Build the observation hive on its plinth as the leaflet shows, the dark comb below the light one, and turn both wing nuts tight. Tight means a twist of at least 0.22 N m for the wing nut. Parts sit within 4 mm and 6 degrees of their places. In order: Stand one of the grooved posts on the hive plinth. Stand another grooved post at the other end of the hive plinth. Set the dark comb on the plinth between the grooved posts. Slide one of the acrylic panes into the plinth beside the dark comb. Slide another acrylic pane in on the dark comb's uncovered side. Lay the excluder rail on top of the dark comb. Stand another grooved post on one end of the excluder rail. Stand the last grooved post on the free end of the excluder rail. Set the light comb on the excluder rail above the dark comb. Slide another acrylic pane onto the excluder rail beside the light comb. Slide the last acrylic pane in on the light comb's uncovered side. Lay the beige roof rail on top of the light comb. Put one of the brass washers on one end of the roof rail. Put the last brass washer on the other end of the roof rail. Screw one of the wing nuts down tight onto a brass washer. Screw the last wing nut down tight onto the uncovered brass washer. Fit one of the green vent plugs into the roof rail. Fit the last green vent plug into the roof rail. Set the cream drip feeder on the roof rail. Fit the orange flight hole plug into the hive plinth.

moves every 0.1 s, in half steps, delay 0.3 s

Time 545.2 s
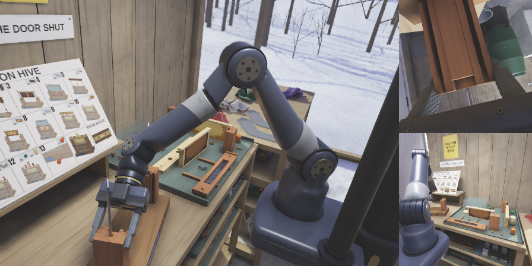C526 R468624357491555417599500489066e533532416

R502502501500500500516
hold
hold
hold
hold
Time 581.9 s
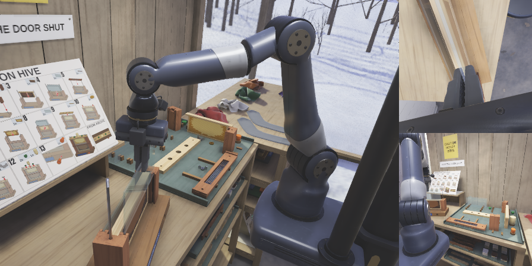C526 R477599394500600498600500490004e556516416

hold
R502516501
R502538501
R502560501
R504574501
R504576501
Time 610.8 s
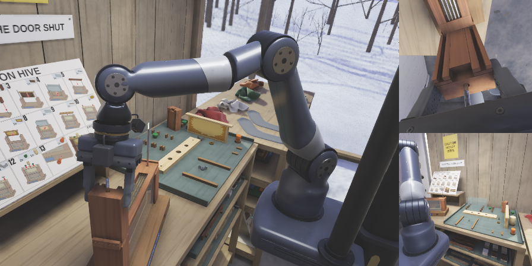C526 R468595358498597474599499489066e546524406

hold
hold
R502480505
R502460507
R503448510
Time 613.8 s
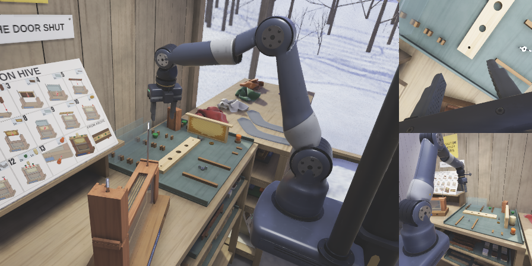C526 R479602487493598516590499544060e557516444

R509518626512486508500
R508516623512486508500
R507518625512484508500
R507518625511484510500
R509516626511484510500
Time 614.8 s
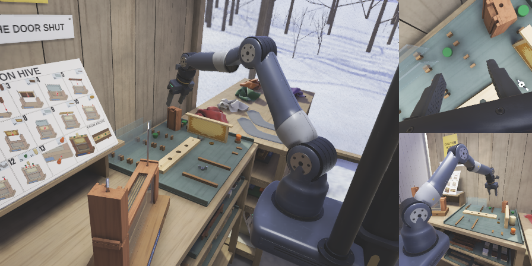C526 R484612556472592529572500569060e553533476

R500524572508490507500
R498518542504494506500
R496508518
hold
hold
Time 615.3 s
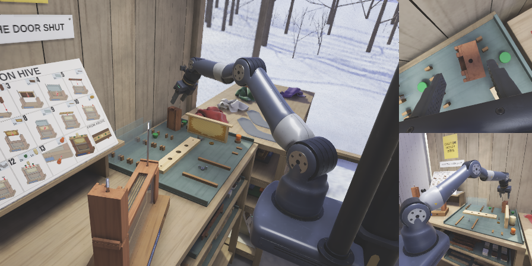C526 R485619582462587531563500577060e553552494

hold
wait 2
R501498496
R499498496
hold
hold
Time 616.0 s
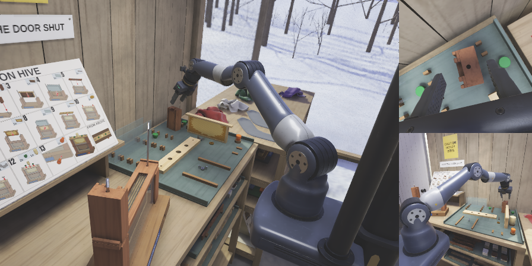C526 R484620584461587531563501578060e552556495

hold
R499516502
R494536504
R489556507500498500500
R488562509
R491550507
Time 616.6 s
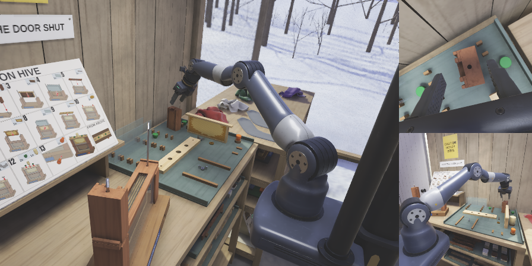C526 R484621584461587531563501578060e552556496

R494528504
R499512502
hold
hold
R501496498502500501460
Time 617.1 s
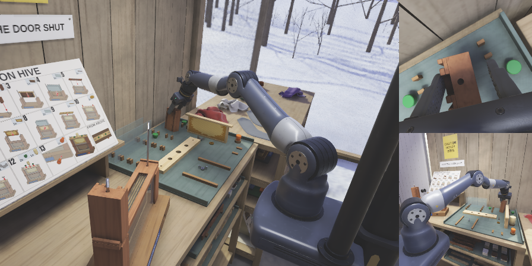C526 R481635586461587530562501578060e549566499

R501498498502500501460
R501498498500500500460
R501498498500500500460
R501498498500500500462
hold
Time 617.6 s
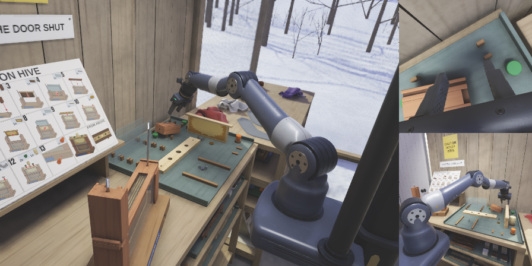C526 R481635586461587531562500578047e549566499

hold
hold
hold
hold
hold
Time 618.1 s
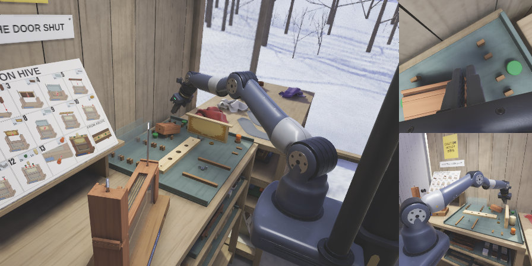C526 R481635586461587531562500578002e549566499

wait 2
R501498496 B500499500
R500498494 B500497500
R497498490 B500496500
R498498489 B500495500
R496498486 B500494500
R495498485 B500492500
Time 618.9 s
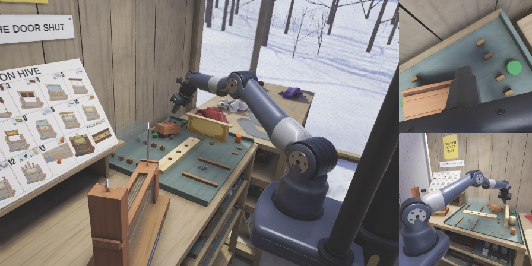C526 R481635586461587531562500578000e549566499

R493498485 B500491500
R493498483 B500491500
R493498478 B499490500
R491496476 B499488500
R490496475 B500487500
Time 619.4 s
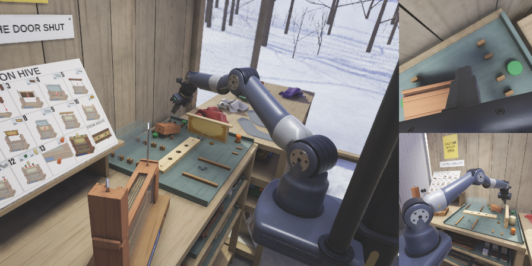C526 R481635586461587531562500578000e550563501

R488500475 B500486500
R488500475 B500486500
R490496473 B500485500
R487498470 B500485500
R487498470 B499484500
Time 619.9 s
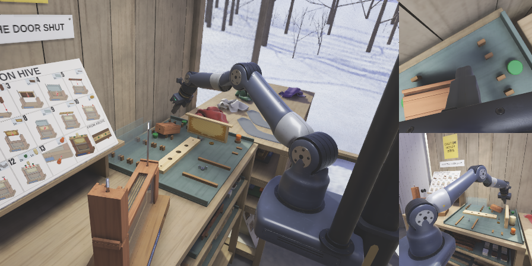C526 R480636586461587531562500578000e552559503

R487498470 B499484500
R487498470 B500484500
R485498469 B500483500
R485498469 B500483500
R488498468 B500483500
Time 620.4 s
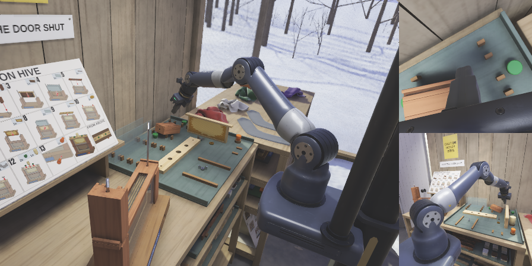C526 R481635586461587531562500578000e554554507

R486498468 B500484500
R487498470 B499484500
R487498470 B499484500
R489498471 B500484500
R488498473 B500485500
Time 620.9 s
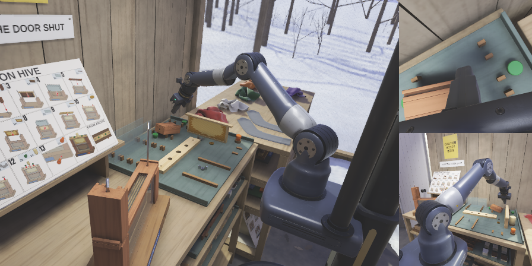C526 R480635586461587531562500578000e556551510

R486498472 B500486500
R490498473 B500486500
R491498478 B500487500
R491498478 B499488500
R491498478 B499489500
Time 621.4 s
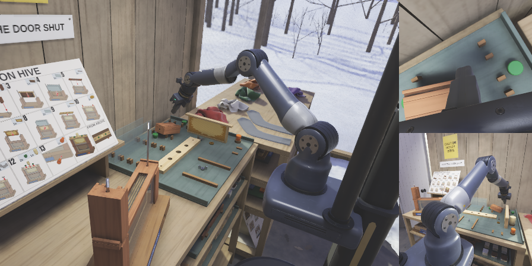C526 R480635586461587531562500578000e558548514

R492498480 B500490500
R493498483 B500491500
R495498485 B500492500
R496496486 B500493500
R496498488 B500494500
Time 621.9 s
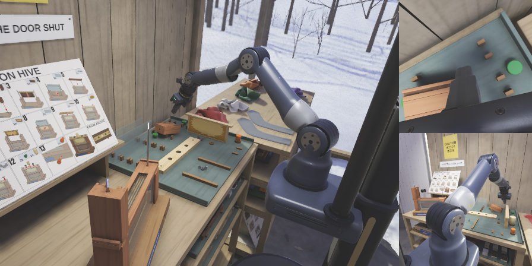C526 R481635586461587531563500578000e560546517

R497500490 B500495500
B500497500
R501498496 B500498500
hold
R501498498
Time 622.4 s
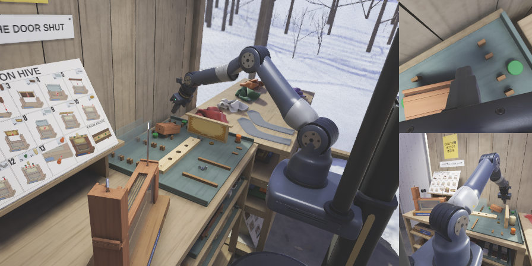C526 R481635586461587531562500578000e561545518

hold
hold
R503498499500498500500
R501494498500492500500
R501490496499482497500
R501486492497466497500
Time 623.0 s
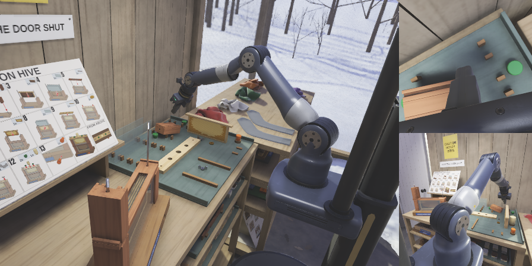C526 R481635586461587531562500578000e561545519

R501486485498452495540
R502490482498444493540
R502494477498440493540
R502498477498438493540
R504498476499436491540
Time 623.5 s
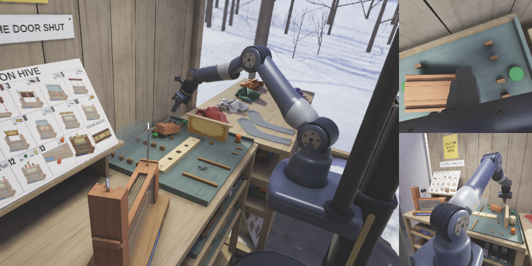C526 R480633584457588520541500591002e562546521

R507502475501438492540
R506504477500438494540
R505506479503438492540
R505508480503440492534
R505510480502442494500
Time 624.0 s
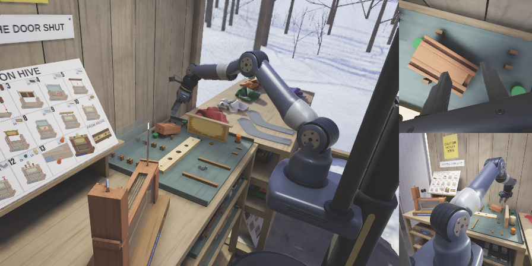C526 R481633578460592493483500599047e561552525

R505514485504448495500
R506514489504460495500
R503510492503476497500
R501506496502488501500
hold
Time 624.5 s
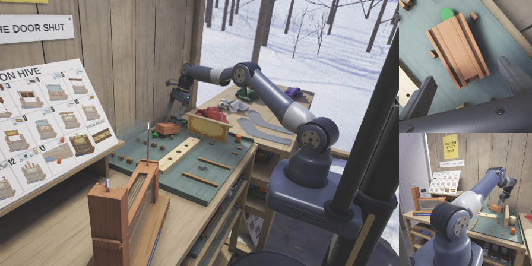C526 R482636573475594477433500575090e557564529

hold
hold
R499516497
R498538495
R496558492498498499500
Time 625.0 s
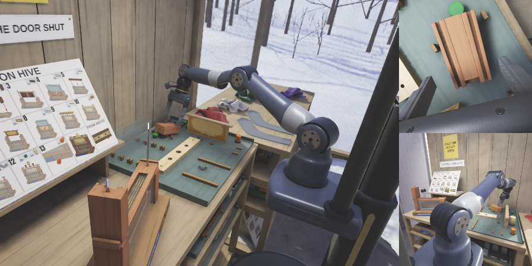C526 R482637572478594475425500566090e555567529

R494564492
R496552494
R498530495
R501512498
hold
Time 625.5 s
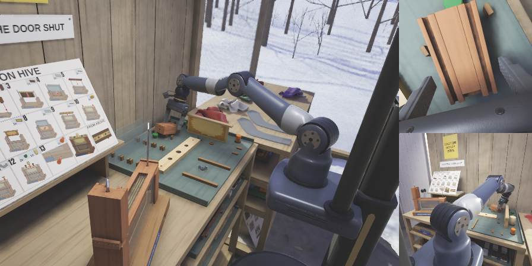C526 R481650571479594474425501566090e554573530

R502498501
R503498499500500500460
R501498498500500500460
R501498498500500500460
R503498499500500500460
R503498499500500500460
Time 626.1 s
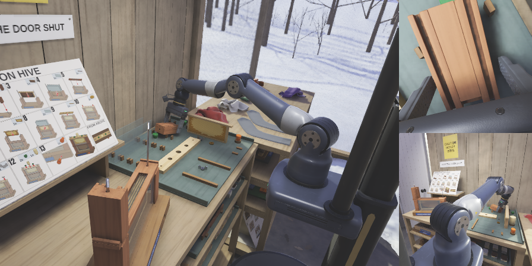C526 R480653571479594474425501566090e553576530

R503498499500500500490
R503498499500500500490
R503498499500500500490
hold
hold
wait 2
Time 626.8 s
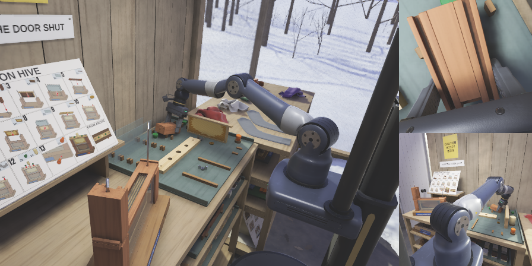C526 R480653571479594474425501566067e553576530

R500480500
R500460500
R503448499503500499500
R505450498506498496500
R513458492510494491500
R524468485517492487500
R543470473529488478500
R561466464538484471500
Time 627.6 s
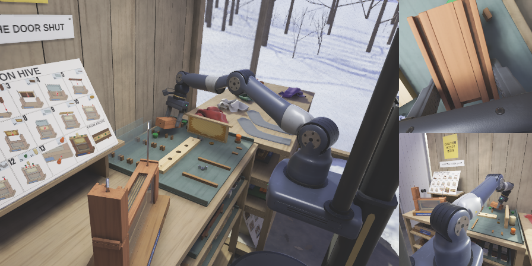C526 R481644571481595476424501565067e553571529

R570460457545482467500
R576460452550480467500
R577462450552478467500
R576468452553478470500
R576476452554480472500
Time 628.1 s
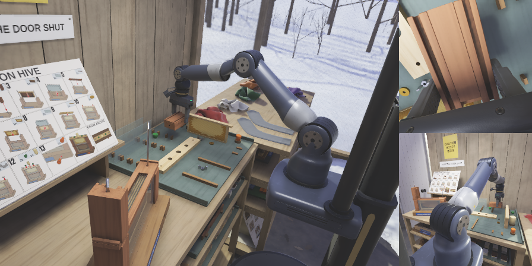C526 R493635563504600504417501555067e556547514

R577482450558480474500
R572490451559480476500
R573498449559480478500
R571506449560480481500
R567510449561480483500
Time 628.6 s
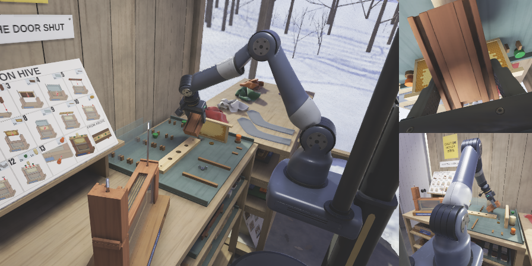C526 R514628550523580555407501538067e562528492

R559514453558480486500
R551516458550482490500
R536518470538486494500
R520516484527492497500
R511510493513496498500
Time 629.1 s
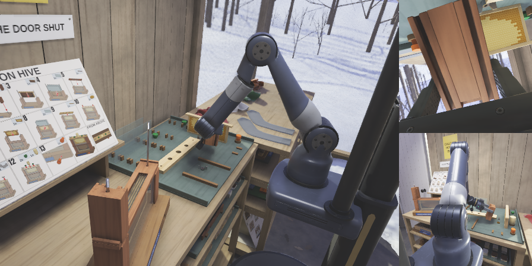C526 R532630536518533593402501519067e554532478

hold
R504500501
hold
hold
hold
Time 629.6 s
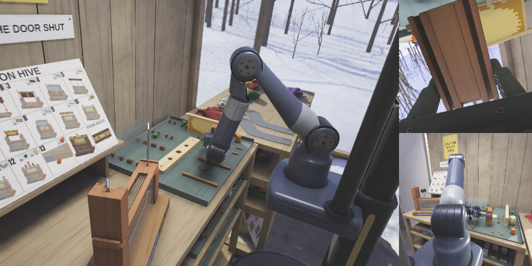C526 R537633532511512599401501511067e545542473

R503498503
R503500503
R503500503
hold
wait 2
R502512501
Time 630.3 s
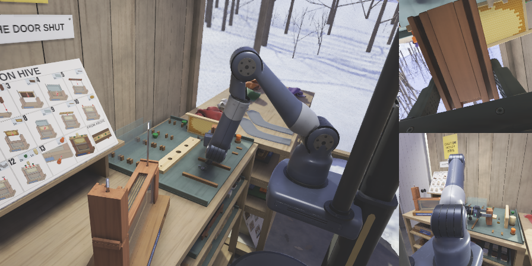C526 R537633532511512599401501511067e545542474

R504522501
R504522501
R502514501
R502508501
R502502501500500500520
R501502503500500500500
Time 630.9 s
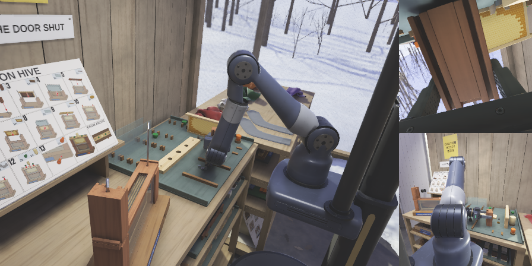C526 R538637532511512599401501511067e542546474

hold
hold
hold
hold
R503496499491500501500
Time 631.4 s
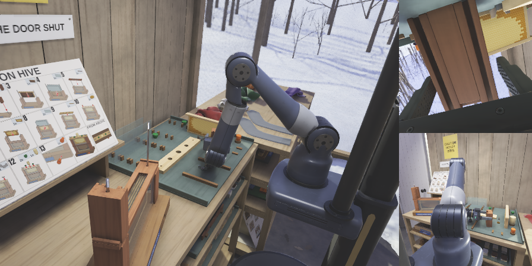C526 R538638533511512599401501511087e541547474

R503494499482500502500
R504492499473500503500
R504490499469502504500
R503490499469502504500
R502492501469502504500
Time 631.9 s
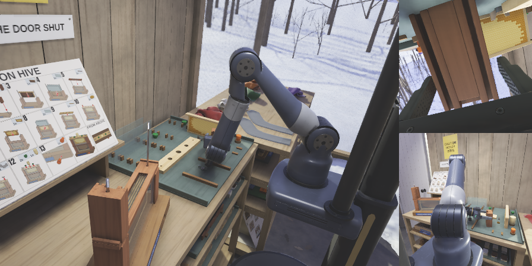C526 R538637532511521597401501511087e544543474

R504494501473500503500
R502496501478500503500
R502498501480502504500
R502498501482502502500
R504498501482500502500
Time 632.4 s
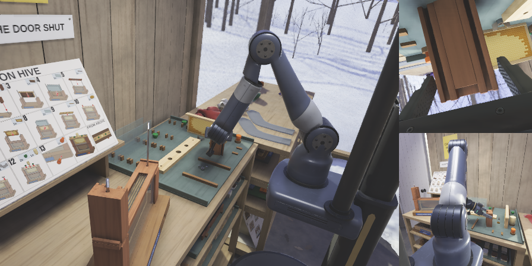C526 R538635532511547588401501512087e558528477

R502496501482500502500
R502496501484500503500
R502498501487500502500
R502498501491500501500
hold
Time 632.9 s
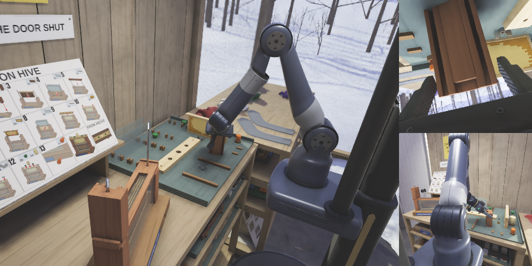C526 R538635532511562578401501513087e566522479

hold
hold
R502500501500500500460
R502500501500500500460
R502498501500500500460
R502498501500500500460
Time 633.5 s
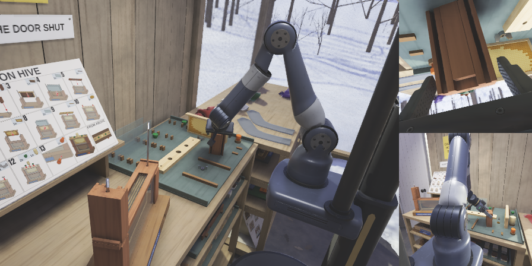C526 R538635532510566575401501513087e569520480

R502500501500500500490
R502500501500500500490
R502498501502500501490
hold
R502500501500500500500
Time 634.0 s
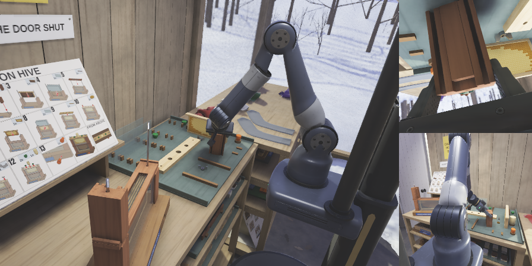C526 R538635532510566575401501513066e569520480

hold
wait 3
R502486501
R502472501
R502454501
R502442501
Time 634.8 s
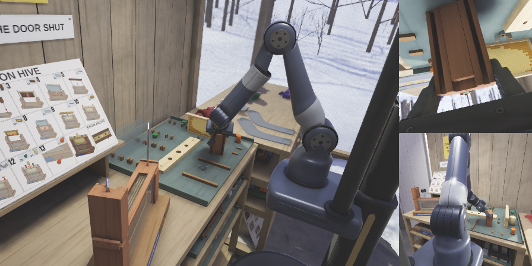C526 R538635532510566575401501513066e569520480

R502448501
R502464501
R500482500
hold
hold
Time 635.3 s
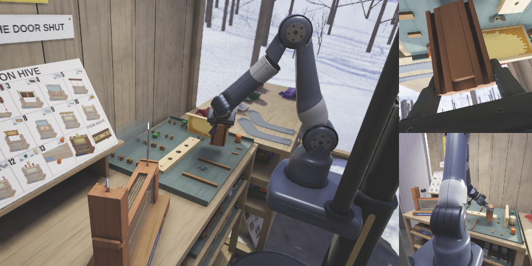C526 R538622532510566575401501513066e579515478

hold
B500503500
B500513500
B500527500
B501540500
B501550500
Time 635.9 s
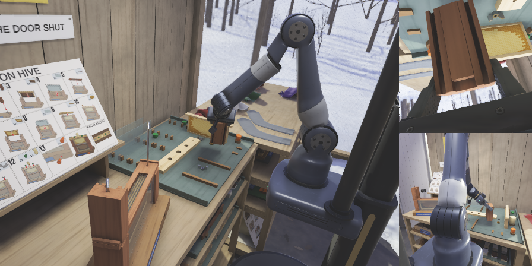C526 R538621532510566575401501513066e580514477

B501556499
B500559499
B500557500
B501552500
B501544500
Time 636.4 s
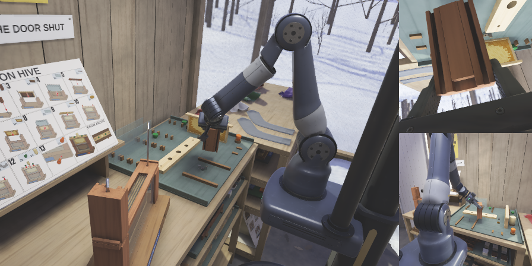C526 R528621511510566575401501513066e570514457

B500533500
B500520500
hold
hold
hold
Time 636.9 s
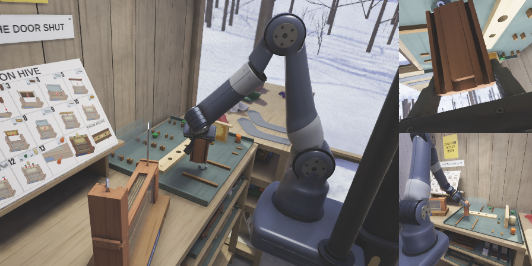C526 R516621488510565575401501513066e559514433

R501498498
hold
hold
R502488501
R501476498
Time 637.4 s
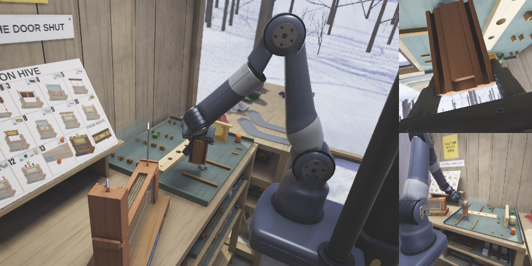C526 R516621487510566575401501513066e558514432

R493462489501500504500
R483448477502500511500
R471428462505500517500
R463412453505498521500
R459404448507498523500
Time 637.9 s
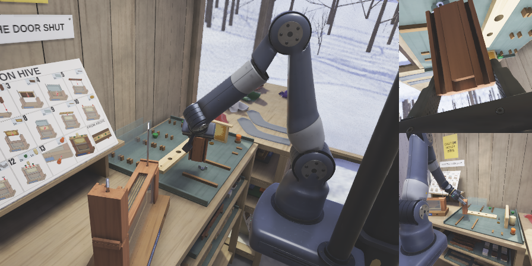C526 R515617486509566575401500513066e562512431

R457402447507500523500
R453402441507500522500
R453404439507500517500
R453408439504500512500
R450412436
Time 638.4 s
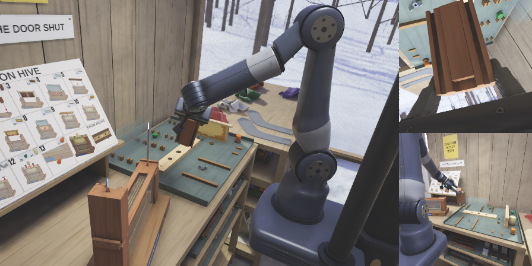C526 R504593473496562578403480511066e576508424

R450418430499498496500
R448422425496498488500
R450432425493498478500
R451442428493498472500
R455452434493498470500
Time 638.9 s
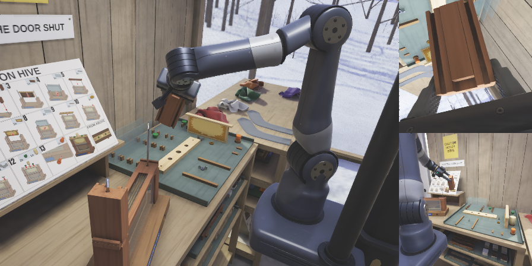C526 R491568454491560580404472510066e576508420

R463460443495500473500
R474476459496500482500
R486496478498498489500
R496510492
R500520500
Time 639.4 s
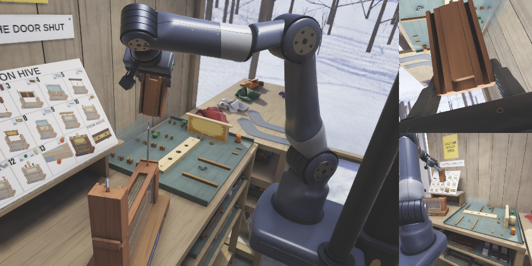C526 R478552434506565575401497510066e556515413

R501516503
hold
hold
hold
R504502501
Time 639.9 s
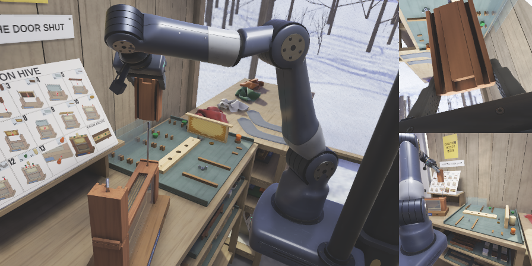C526 R475555431509566575400502510066e552518411

R504508501
R501510503
R501508503
R503508503
R504508501
R504508501
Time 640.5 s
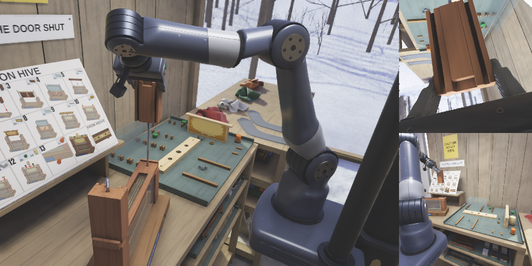C526 R475557431509566575400502510066e552518411

R502508501
hold
hold
hold
R504514501
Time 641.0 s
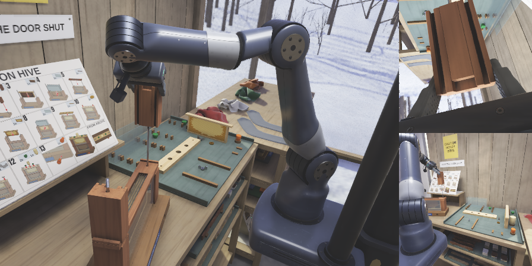C526 R475560431509566575400502510066e552518411

R503530499
R503542499
R503550497
R503564499
R503576499
